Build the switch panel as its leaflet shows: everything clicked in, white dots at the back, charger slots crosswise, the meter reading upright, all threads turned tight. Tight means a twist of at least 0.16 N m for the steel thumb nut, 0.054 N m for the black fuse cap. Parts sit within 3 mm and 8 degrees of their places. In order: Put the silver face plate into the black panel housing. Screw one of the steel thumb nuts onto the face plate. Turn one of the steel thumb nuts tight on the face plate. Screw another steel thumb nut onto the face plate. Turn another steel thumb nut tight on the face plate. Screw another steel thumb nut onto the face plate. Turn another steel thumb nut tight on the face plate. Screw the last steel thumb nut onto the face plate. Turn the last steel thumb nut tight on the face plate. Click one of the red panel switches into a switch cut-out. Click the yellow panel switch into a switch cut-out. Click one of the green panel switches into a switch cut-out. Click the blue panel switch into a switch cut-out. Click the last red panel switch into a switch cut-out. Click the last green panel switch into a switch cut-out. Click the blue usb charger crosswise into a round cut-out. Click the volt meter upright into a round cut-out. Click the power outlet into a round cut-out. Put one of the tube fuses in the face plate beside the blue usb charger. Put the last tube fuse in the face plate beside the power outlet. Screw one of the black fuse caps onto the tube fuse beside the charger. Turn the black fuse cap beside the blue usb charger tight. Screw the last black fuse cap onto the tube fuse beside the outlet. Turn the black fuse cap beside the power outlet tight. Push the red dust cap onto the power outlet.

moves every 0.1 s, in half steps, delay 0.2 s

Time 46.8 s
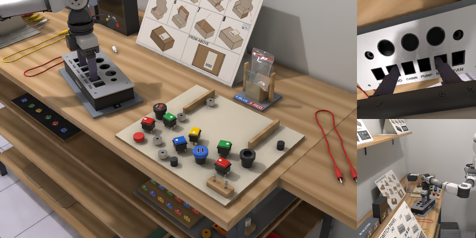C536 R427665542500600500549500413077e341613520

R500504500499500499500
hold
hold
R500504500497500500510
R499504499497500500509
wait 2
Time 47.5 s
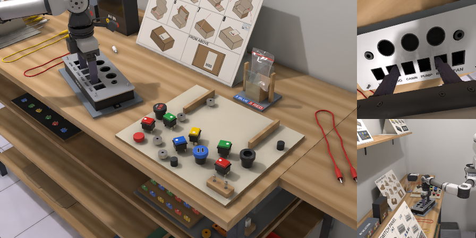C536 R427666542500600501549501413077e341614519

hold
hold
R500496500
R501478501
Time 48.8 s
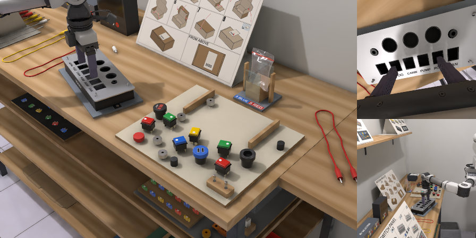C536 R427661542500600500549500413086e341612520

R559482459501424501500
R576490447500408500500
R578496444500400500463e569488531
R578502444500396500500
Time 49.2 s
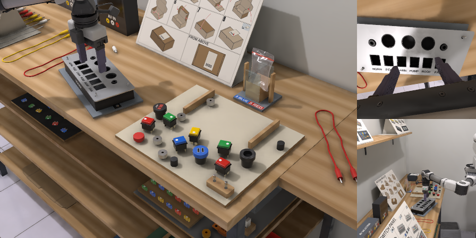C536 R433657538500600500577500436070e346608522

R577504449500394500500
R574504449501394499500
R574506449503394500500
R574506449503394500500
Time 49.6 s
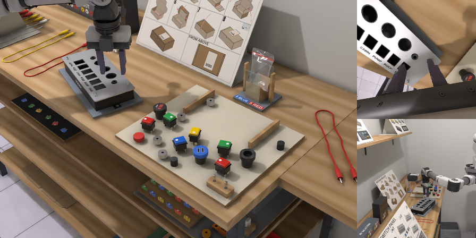C536 R449656527500600500600500501046e360605528

R574506449501394499500
R573506447501394499500e581492509
R574506449501396499500
R577508449501396499500
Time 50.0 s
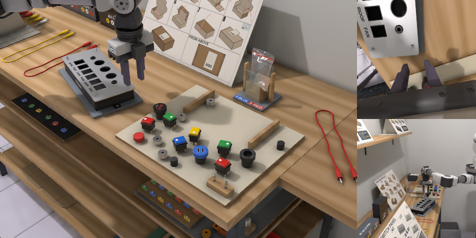C536 R464658517500600500573500568033e376601532

R580508446501396499500
R580512443501396499500
R577514446501404499500
R560520458501426499500
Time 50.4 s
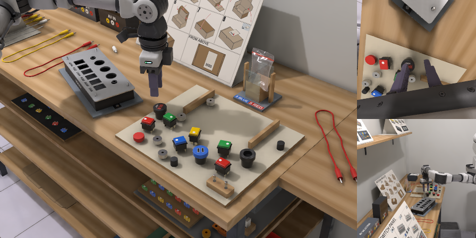C536 R479659506500600500510500599033e394599532

R540520471501452499500
R519514488500476497500
R507504495
hold
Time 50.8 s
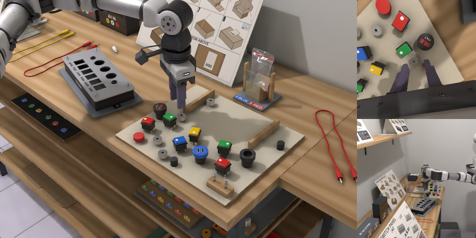C536 R492663497499600500458499591033e409598530

hold
hold
R501524499
R501546499
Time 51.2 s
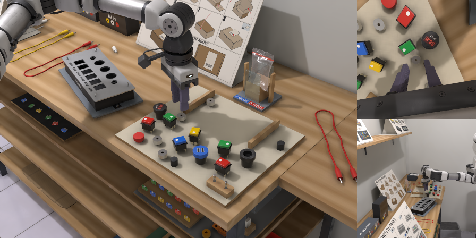C536 R493663497501600500455500589033e409598530

R501554499
R500542500
R500526500
hold
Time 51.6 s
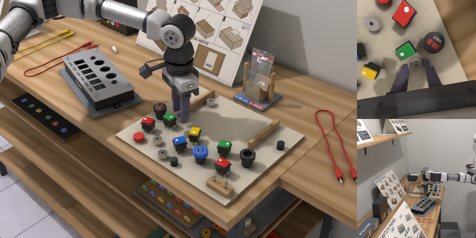C536 R493671496500600500455500589033e410601530

hold
hold
R500500500501500501467
hold
R500500500
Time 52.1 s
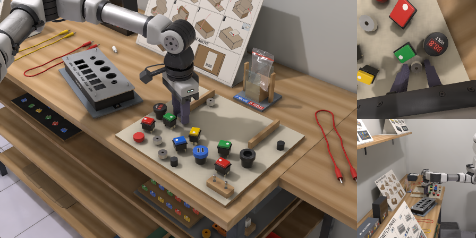C536 R493674496501600500455500589033e410603530

hold
hold
hold
hold
hold
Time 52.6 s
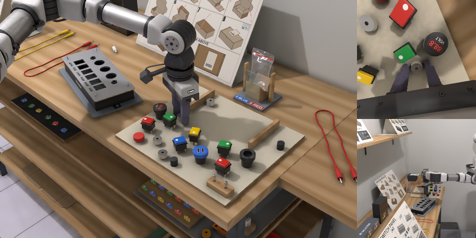C536 R493674496500600500455500589027e411603530

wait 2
R500486500
R500462500
R493440505500494500500e486476501
R481432515499482499500
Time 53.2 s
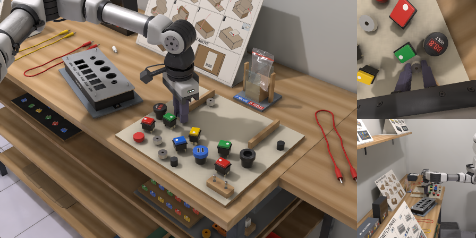C536 R493673496500600500455500589022e411602530

R456438536500462500500
R427450558499436501500
R408466573499416501500
R399478581500404500500
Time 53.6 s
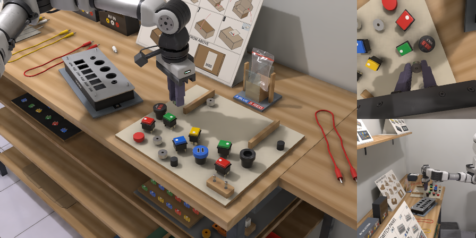C536 R489661500501600500444500583022e405597530

R397486582501400501500e381484494
R399490581501398501500e385484487
R400492579500398500500
R401492578500398500500
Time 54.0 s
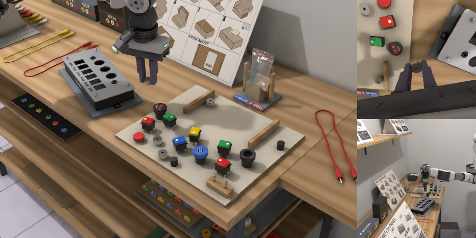C536 R469655515500600500406500534022e381591531

R401492578500398500500
R404492578500396503500
R403492579500396503500
R403490579501398501500e432484462
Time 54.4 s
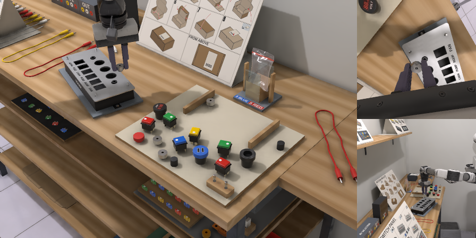C536 R450654531501600500407501464022e360588525

R400490579503398500500
R397490582501398501500
R397494582500404500500
R400498579500410500500
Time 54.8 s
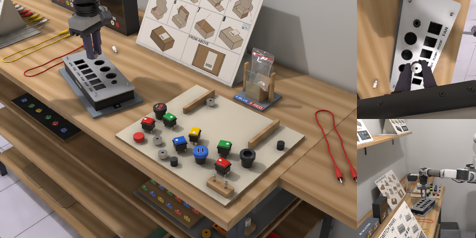C536 R430652547500600500454500411022e345584517

R415506566501428501500
R442516545501450501500
R470516524501474501500
R488510510
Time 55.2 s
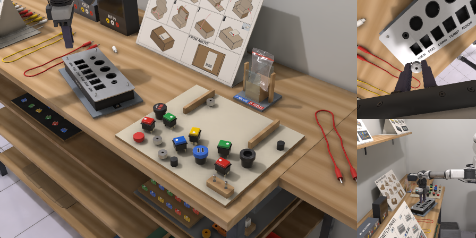C536 R410652562500600500514499401022e337582511

R497502503
hold
hold
hold
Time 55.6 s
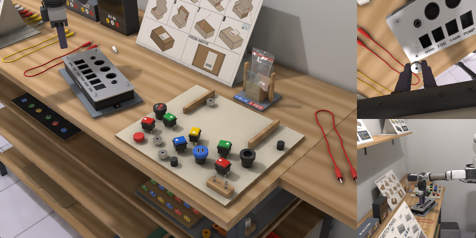C536 R406654565500600500526500403022e336582511

R503516500500492500500
R504530498500484500500e499518507
R504538498500480500500
R503532500500482500500
R500528500500488500500
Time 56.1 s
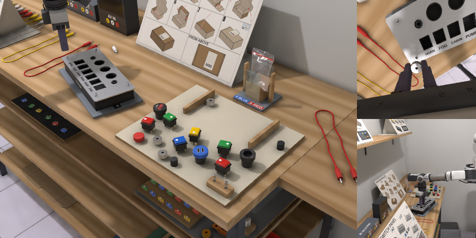C536 R407657565500600500531500405022e337584511

R500524500500502500500
R500514500500548500500
R500506500500596500500
R500502500499624499500
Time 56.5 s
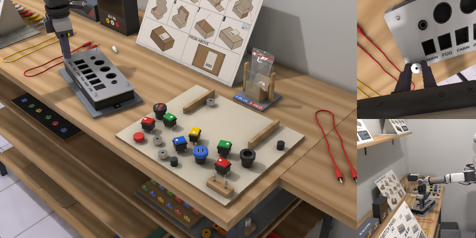C536 R407663565500600500538500407022e337586512

R500502500499630499500
R500502500499630499500
R500502500499630499500
R500502500499630499500
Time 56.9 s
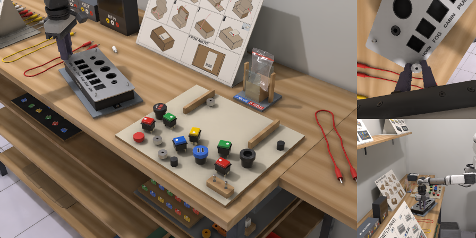C536 R407663565500600500464500407021e336590513

R500504500500630500500
R500504500500630500500
R500502500499630499500
R500502500497630500500
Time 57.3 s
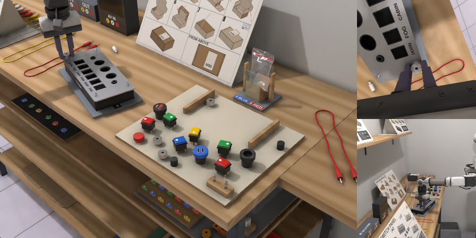C536 R407663565500600500405500469021e334594513

R500504500497630500500
R500504500499630499500
R500504500499630499500
R500504500499632499500
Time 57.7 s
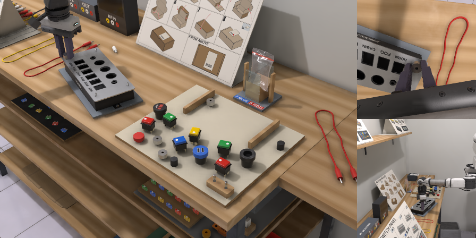C536 R407663565500600500417500555021e334597513

R500504500499632499500e500520503
R500504500497630500500
R500504500497630500500
R501504501497630500500
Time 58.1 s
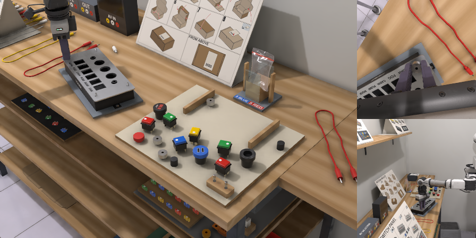C536 R407663565500600501492499600021e333600513

R501504501497630500500
R501504501497630500500
R501504501499630499500
R501504501499630499500
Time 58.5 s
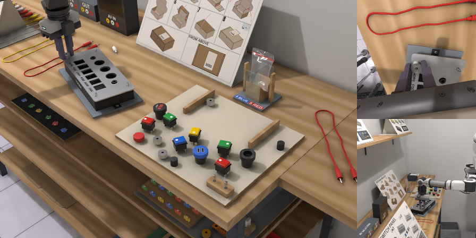C536 R407663565500600500572500569021e333603514

R501504501497630500500
R503504500497630500500
R503504500499622499500
R501504499500580500500
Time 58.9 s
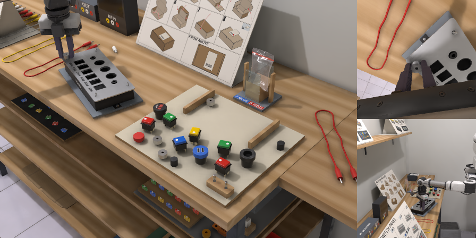C536 R407663565500600500599500487021e333604514

R500504500500534500500
hold
hold
R503504500500500500510
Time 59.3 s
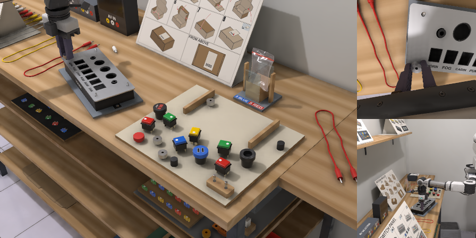C536 R407663565500600500576500435021e333605514

R503504500500500500508
hold
hold
R500500500500492500500
R497498500500454500500
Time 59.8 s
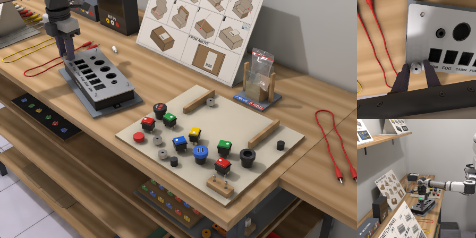C536 R407664565500600500576500434029e333605514

R497498500500410500500
R499498499500384500500e499498499
R500498500501378501500
R500498500501378501500
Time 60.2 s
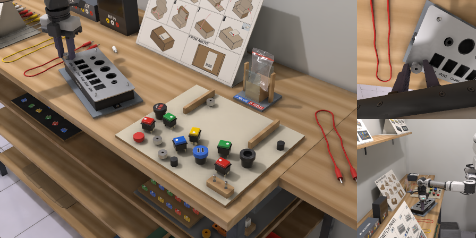C536 R407664565500600500595500469029e333605514

R500500500501378501500
R500500500501378499500
R500500500501378499500
R500500500500378500500e500496500
